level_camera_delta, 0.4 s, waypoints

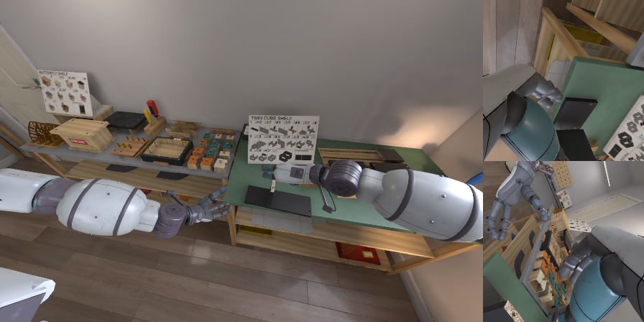R 136 510 424, -20 76 61, -95 -31 8, 50, tips 21 23 153, 30 93 155, 6 93 154. L -67 610 383, 79 0 61, 0 -100 0, 119, tips 22 13 152, 30 -129 154, 5 -130 154. Base. Camera 754, 0 71 71, 100 0 0

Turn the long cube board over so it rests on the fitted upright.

R539539453541498512501t500499500i501500500m500499500 L500500500t500500500i500499500m500500500 B500500500
